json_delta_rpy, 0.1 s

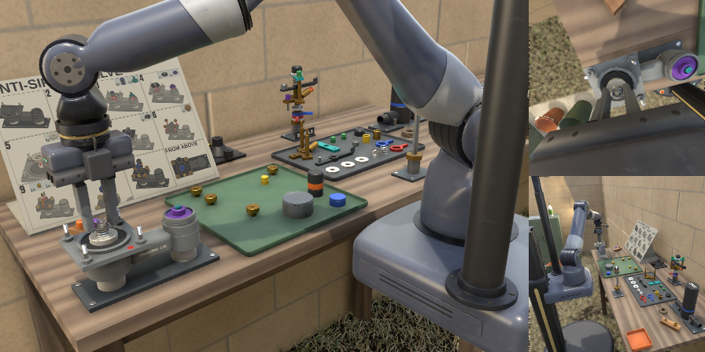R 331 512 117, 0 0 -100, -1 -100 0, 24. Base. Camera -346 723 443, 74 -56 -37, -62 -79 -4

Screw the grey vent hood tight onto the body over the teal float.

{"arm": {"position": {"x": 0.1, "y": -1.9, "z": 12.5}, "rotation": {"roll": 0.0, "pitch": 0.0, "yaw": 0.8}}}
